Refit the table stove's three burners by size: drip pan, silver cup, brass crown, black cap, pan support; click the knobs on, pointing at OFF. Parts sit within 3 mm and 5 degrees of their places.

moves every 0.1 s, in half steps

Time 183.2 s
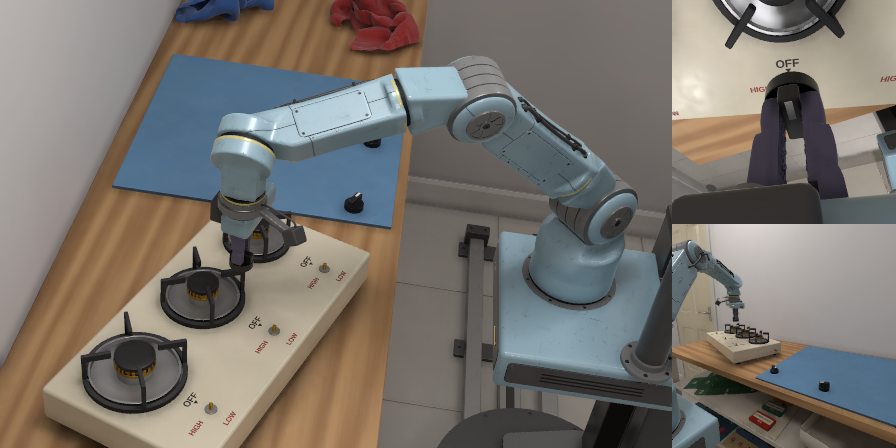C540 R487767540500600500538500593011e565702563

R489514403499518502500
R490516423499512502500
R494516446
R496512473
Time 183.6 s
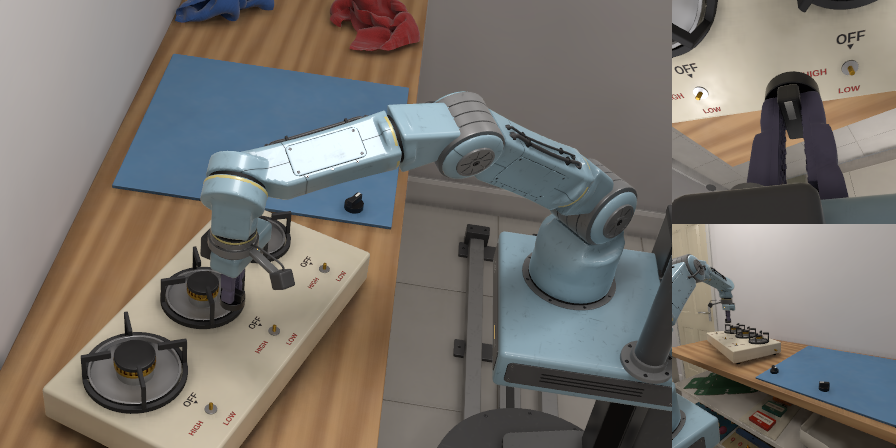C540 R485770525499600500545501589011e562711554

R499504490500500500500
hold
hold
hold
B500508500
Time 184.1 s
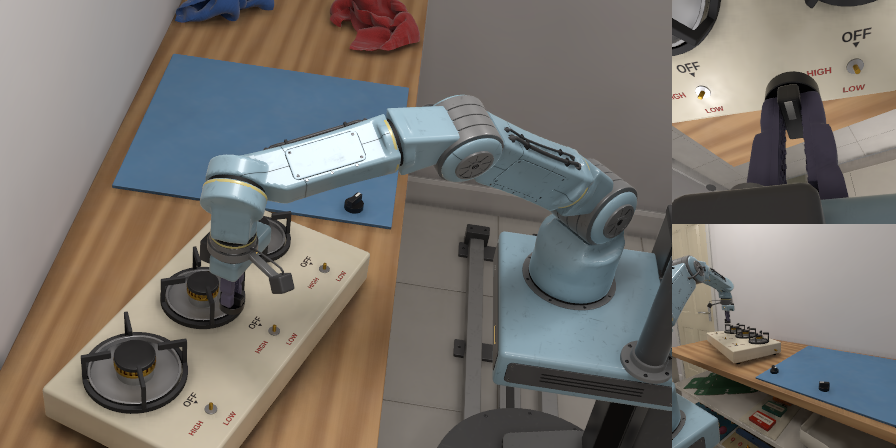C540 R485770524499600500545501589011e561712553

B500523500
B500539500
R500502496 B500548500
B500550500
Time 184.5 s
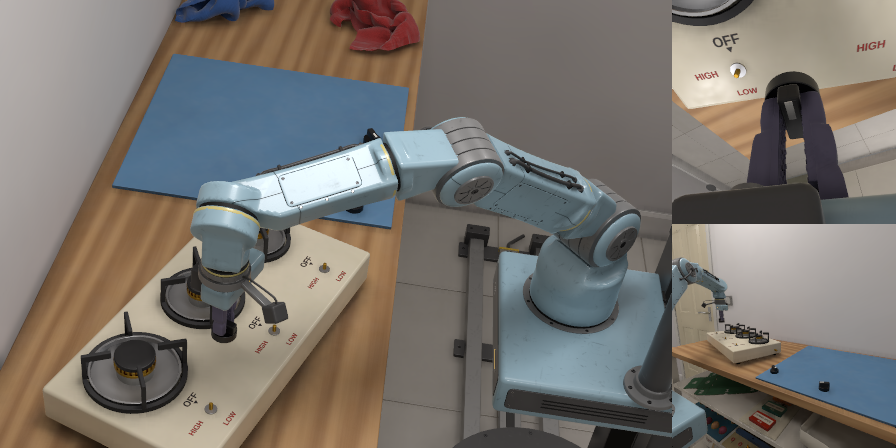C540 R483771507499600500545501589011e560712539

B500546501
B500537501
B501521500
hold
